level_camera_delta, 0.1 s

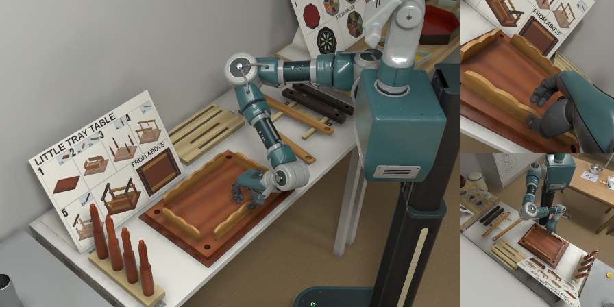R 49 1230 1179, -13 99 10, -76 -16 63, 21, tips 15 29 124, 23 64 125, 6 65 125, -10 40 65, -21 39 59. Base. Camera 1308, 0 66 75, 100 -1 0

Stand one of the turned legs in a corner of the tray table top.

R500473500500500500502t500499501i501502501m500501501r500500500l500500501 B500500500
